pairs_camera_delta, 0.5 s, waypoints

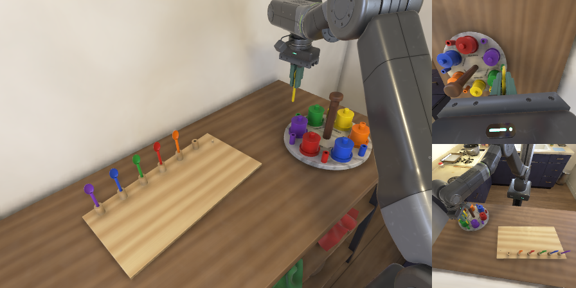R 257 -197 897, 7 77 64, -67 -44 60, 7. Base. Camera 631, -7 -77 -64

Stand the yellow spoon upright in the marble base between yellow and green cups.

position x=+138 y=-1 z=+43 rotation rx=-0.1 ry=+1.4 rz=+0.8 grip=-7 | base forward=+0 left=+0 turn_left=+0.0
